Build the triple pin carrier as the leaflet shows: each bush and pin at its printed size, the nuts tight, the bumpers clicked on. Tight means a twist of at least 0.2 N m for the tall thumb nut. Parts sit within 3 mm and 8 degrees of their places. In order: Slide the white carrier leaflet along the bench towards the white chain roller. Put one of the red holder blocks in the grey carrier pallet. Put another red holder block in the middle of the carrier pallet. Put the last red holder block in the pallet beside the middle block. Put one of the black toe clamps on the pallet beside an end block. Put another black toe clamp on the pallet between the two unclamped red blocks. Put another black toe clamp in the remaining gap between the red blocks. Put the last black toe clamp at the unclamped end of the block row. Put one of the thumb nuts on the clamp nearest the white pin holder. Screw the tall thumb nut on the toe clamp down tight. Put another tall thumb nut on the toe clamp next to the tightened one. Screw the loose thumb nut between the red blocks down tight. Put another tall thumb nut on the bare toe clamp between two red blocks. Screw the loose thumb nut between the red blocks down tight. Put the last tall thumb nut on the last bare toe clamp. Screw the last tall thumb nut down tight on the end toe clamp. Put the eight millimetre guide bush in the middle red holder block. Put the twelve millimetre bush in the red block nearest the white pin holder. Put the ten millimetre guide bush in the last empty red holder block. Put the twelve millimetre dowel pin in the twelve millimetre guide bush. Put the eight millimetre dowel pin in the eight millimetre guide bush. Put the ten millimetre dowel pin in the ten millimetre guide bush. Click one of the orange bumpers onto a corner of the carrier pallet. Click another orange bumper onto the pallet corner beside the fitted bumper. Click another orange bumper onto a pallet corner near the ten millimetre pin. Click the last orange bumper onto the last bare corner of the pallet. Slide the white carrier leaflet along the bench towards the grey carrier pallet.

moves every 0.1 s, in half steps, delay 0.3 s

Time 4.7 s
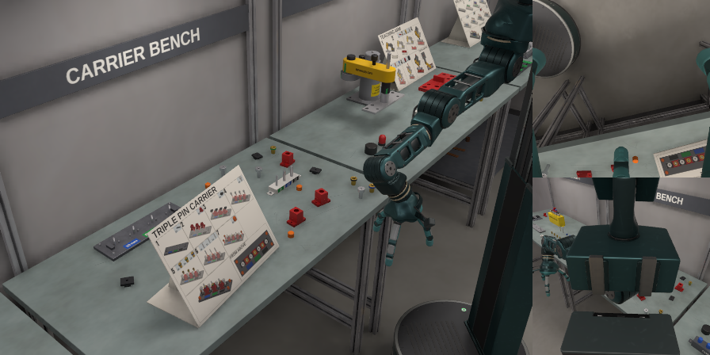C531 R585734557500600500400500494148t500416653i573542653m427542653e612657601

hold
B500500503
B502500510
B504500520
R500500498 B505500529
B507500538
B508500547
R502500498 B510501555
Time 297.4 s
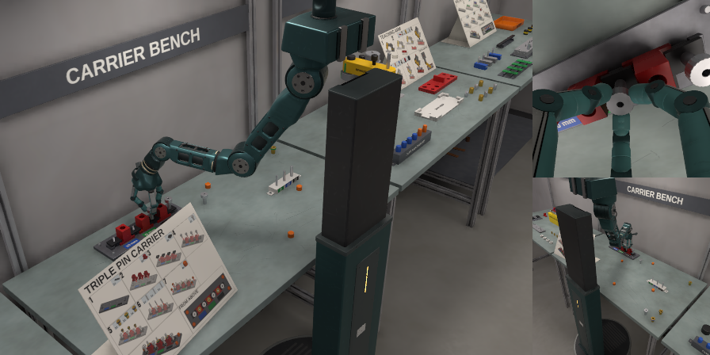C531 R398771654500600500600500493020t500481650i515508650m484509650e480715637

R497502500500494500500t500499500i501500500m499500500
R499500501500458500500
R499496501499420499500
R499496501500404500500
R499498501499400501500
R500498500499400501500i498499499m502499499
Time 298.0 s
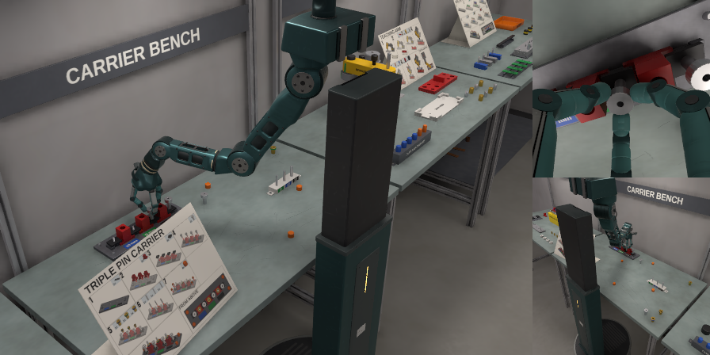C531 R398771654500600500600500507024t500479651i516509650m482510651e479714638

R500498500499402501500t500502499
R499500501499418501500m502499499
R499500501500436500500t500503499i497499499m502499499
R499502501500444500500
R500502500500454500500i497498499m504497499
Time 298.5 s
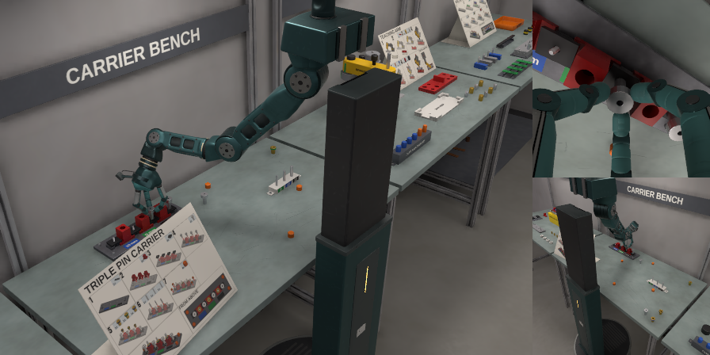C531 R398771654500600500554500584024t500479651i517510650m482510650e469704646

R503504500t500508497i490494496m511493495
Rt500513495i485491492m517490492
Rt500514494i484491491m518490490
R500504500500510497500t500516492i482489488m520488488
R500504500501530499500t500518491i479488487m522487487
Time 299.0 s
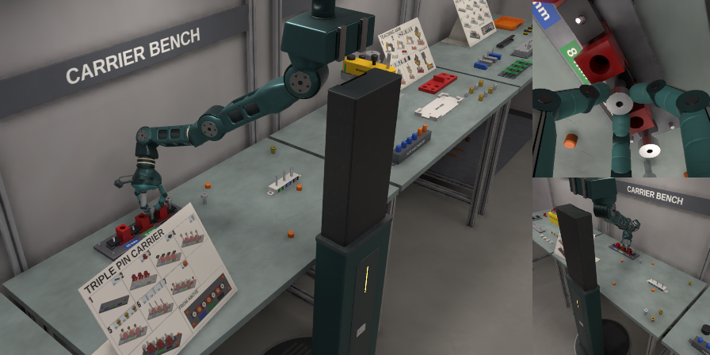C531 R398771654499600500511500599022t500480651i516509650m482510650e458690650

R501504499500546500500t500519490i479488486m523486485
R501502499500554500500
R501504499500568500500m523486485
R501504499500582500500
R501502499500588500500
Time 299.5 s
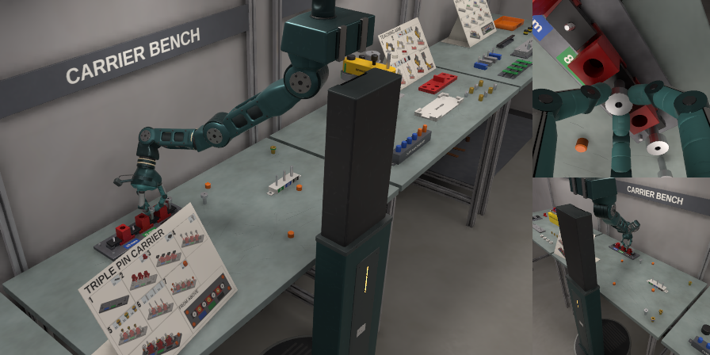C531 R398771654500600500530500595020t500480650i514508649m483510650e463697649

R500502497500590500500
R499504499501590501500
R499502499501584501500
R499502499501554501500
hold
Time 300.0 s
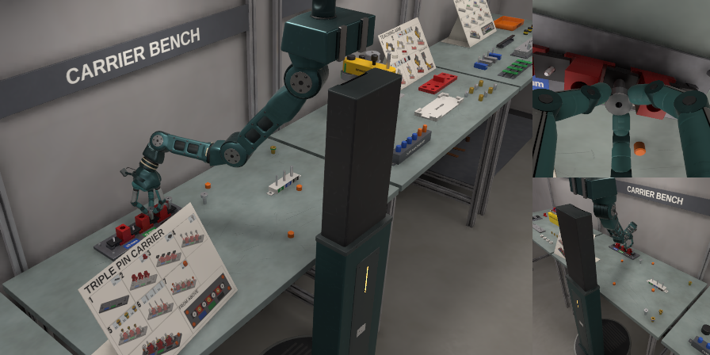C531 R398771654501600499587500550020t500480650i514508649m483510650e476710642

hold
hold
R497502500500522500500m523485485
R497502500500540500500i480488487m523485485
R496502499500530500500i480488487m523485485
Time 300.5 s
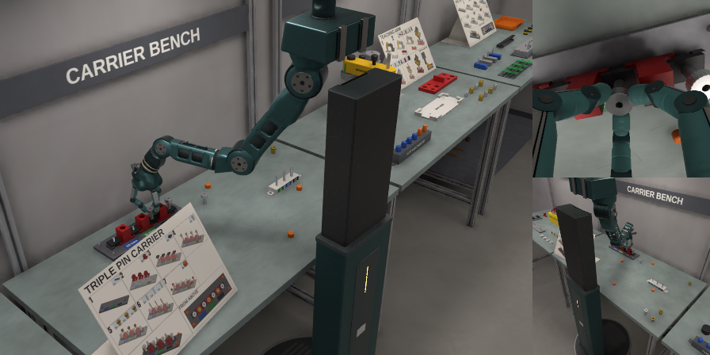C531 R398771654500600500599500512020t500480650i514508649m483510650e479714639

Ri480488487m523485485
Ri479487487m523485485
R497502500i479487486m523485485
Rt500514493i484490490m518488489
Rt500505498i494496497m506496497
